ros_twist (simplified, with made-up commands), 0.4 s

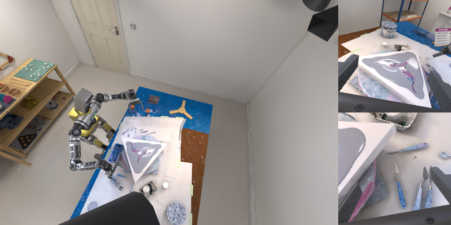R 561 -417 974, 57 -2 -82, -4 -100 0, 110. L 532 152 1204, 59 -75 -29, -79 -62 0, 110. Base. Camera 987 -613 2489, -9 55 -83, 96 27 7

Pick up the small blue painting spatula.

right_twist: {linear: {x: -0.045, y: 0.003, z: -0.090}, angular: {x: 0.00, y: 0.00, z: 0.02}}
right_gripper: {position: 0.070}
left_twist: {linear: {x: 0.000, y: 0.000, z: 0.000}, angular: {x: 0.00, y: 0.00, z: 0.00}}
left_gripper: {position: 0.110}
cmd_vel: {linear: {x: 0.000, y: 0.000}, angular: {z: 0.000}}
